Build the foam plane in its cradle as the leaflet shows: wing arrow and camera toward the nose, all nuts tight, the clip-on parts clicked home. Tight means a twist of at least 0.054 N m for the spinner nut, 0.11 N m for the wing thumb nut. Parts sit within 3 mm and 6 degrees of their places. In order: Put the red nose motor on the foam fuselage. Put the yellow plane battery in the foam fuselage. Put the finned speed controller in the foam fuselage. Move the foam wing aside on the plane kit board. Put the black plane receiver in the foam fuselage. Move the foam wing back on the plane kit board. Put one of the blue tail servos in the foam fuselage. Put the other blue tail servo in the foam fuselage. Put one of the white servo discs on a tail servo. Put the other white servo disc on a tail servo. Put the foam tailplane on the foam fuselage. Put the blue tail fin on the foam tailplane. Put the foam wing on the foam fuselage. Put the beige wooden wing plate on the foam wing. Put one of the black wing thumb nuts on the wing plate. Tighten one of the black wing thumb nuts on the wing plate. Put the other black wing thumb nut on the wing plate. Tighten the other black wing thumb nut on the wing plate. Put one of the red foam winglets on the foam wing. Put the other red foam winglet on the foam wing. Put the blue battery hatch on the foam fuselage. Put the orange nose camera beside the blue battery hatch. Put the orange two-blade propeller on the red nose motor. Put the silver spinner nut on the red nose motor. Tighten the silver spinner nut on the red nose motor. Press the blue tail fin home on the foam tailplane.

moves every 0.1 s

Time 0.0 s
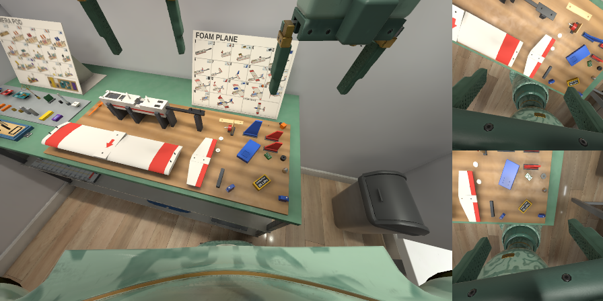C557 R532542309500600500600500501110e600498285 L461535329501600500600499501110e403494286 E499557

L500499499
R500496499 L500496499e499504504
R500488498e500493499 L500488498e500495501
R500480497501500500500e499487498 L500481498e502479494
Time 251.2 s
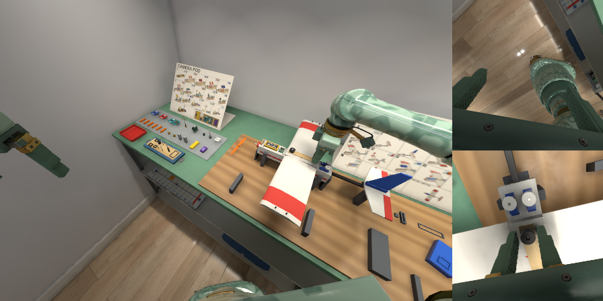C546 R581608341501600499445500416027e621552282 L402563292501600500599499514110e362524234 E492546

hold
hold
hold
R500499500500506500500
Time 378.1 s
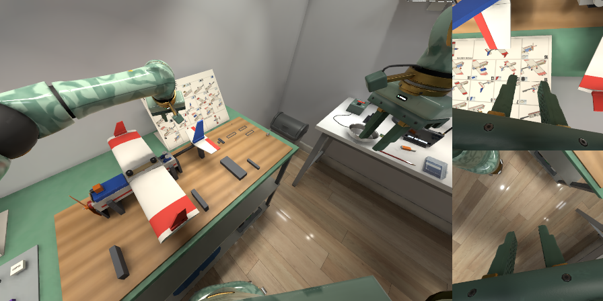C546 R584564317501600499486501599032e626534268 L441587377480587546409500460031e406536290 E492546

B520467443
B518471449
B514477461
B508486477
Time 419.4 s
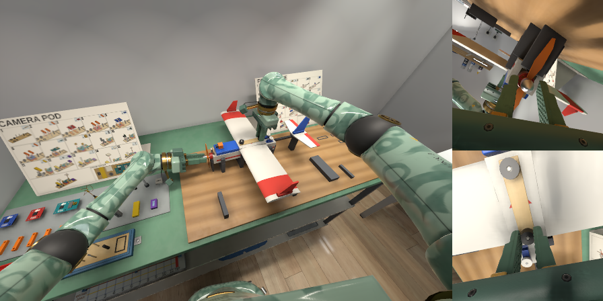C546 R534609371500600500469500595018e576555313 L474619353593521531463542583027e407597266 E492546

L500500500457491486500
L500499500469493490500
L500500499484496495500
hold
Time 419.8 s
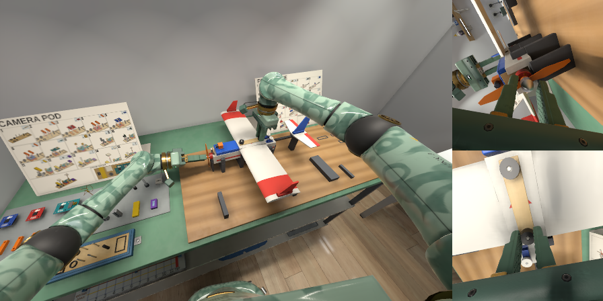C546 R534609371500600500469500595018e576555313 L474619353593521531466580550027e405595267 E492546

L501500500
hold
hold
hold
L500500500500500500485
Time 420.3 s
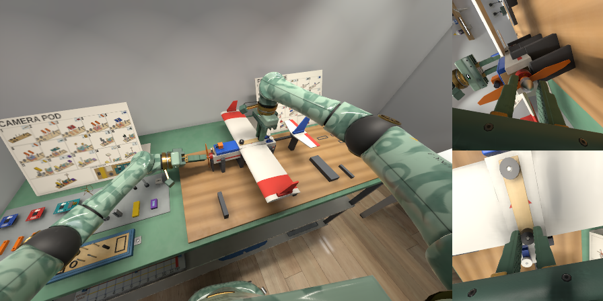C546 R534609371500600500469500595018e576555313 L474619353593521531466580549025e405595267 E492546

hold
hold
hold
L500500500505502502493
L500500500516504506500
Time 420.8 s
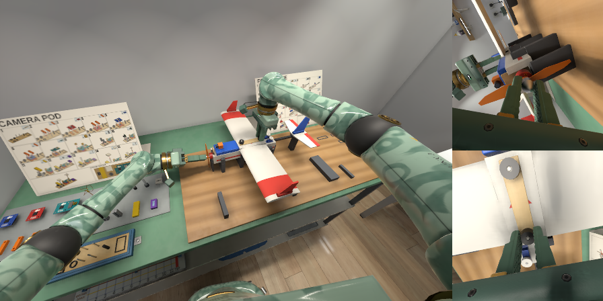C546 R534609371500600500469500595018e576555313 L474619353593520531466579550018e405595267 E492546

L501500500530506510500
L501500500543509514500
L501500500550511516500
L501500500552512517500
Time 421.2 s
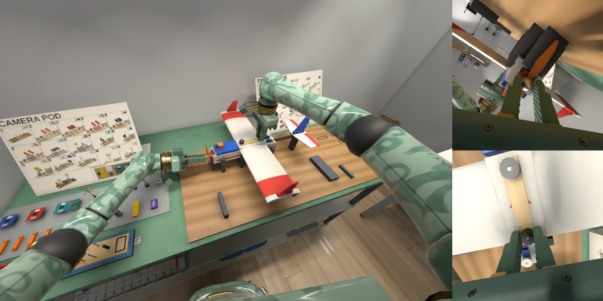C546 R534608371500600500469500595018e576555313 L474619353593521531464530588017e408597266 E492546

L501500500553512517500
L501499500554512517500
L501499499554513517500
L501500499553513518500
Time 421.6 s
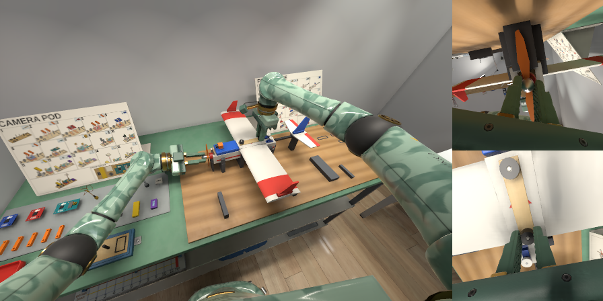C546 R534608371500600500469500595018e576555313 L474619353593520531482451585017e413601265 E492546

L502500499553512518500
L502500499553512518500
L502500499553513518500
L502501500553513518500
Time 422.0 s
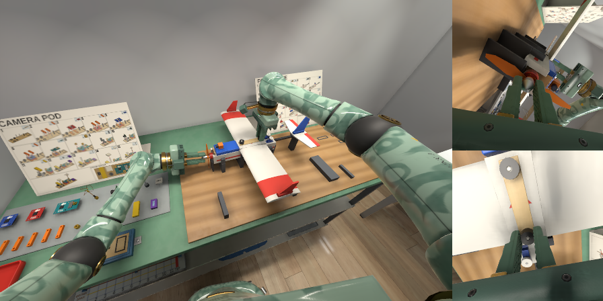C546 R534609371500600500469500595018e576555313 L474618353593521531509407535017e417603264 E492546

L502501500553512518500
L501501500553512518500
L501501500553512518500
L501501500553512518500
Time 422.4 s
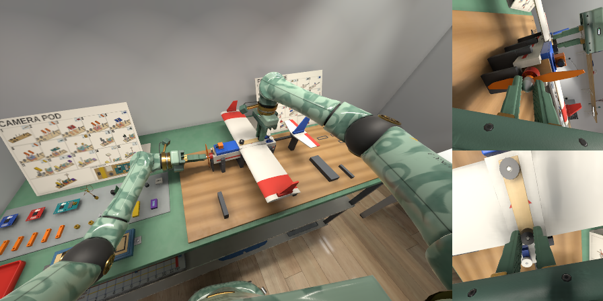C546 R534609371500600500469500595018e576555313 L474618353593521531534422448017e421604264 E492546

L501501500553512518500
L501501500553512518500
L501501500553512517500
L501501500553512517500
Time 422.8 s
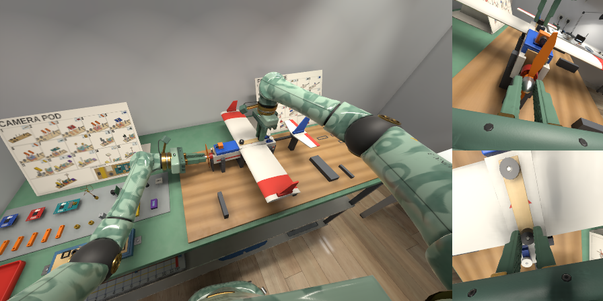C546 R534609371500600500469500595018e576555313 L474618353593521530533491406017e425605264 E492546

L501501500554511518500
L501501500554511518500
L500501500553512518500
L501501500553512518500
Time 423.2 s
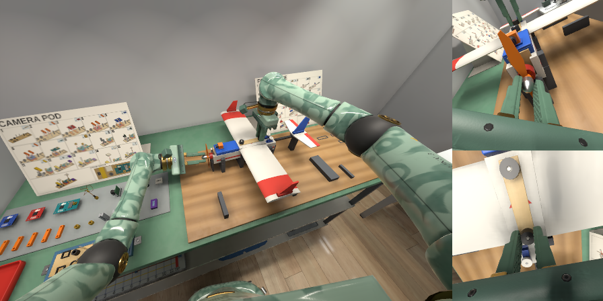C546 R534609371500600500469500595018e576555313 L475618352593520531510568427017e428606263 E492546

L501501500553512518500
L501501500553512518500e511501502
L501501500547511517500
L501501501537508513500
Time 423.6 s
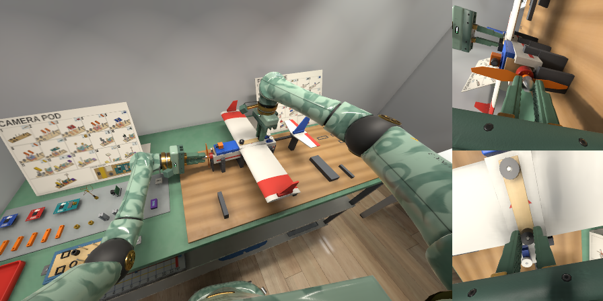C546 R534608371500600500469500595018e576555313 L474618352593520531481598494017e432606264 E492546

L501501501523505508500
L501501501510502504500
hold
hold
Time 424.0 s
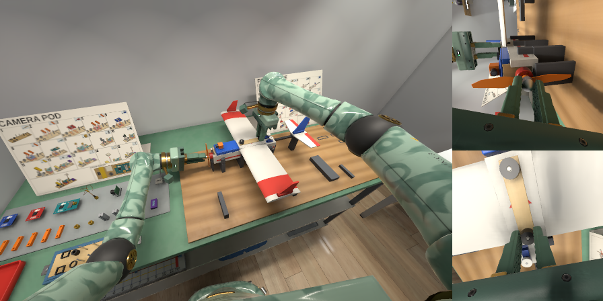C546 R534608371500600500469500595018e576555313 L475618352593520531474595516017e433606264 E492546

L501501500499500500510
hold
L501500501
hold
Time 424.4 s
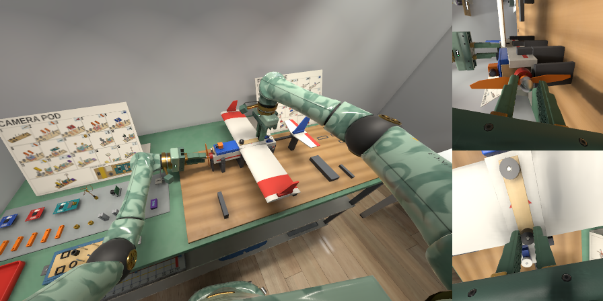C546 R534608371500600500469500595018e576555313 L475619352593521530474595515027e433606264 E492546

L500499500498499500500
L499499500490497497500
L499500500479495493500
L499500500465493488500
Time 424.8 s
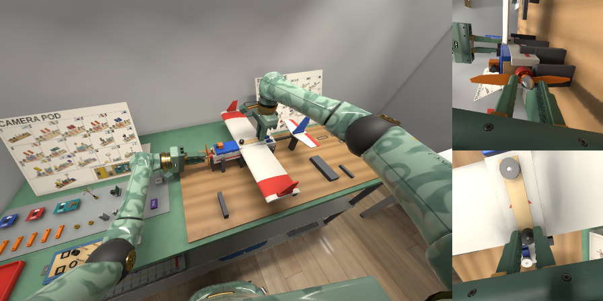C546 R534608371500600500469500595018e576555313 L474619352593521531478598499027e432606264 E492546

L499500499454490485500
L500499499449489484500
L500500500449489483500
L500500501449489483500
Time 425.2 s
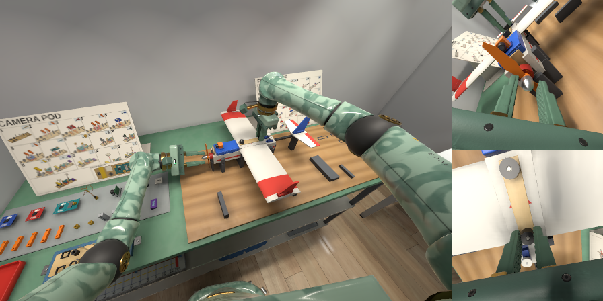C546 R534608371500600500469500595018e576555313 L474618352593521531505575434027e429606264 E492546

L500500500448489483500
L501499500449489483500e495499499
L501500500449489484500
L500500500448489484500
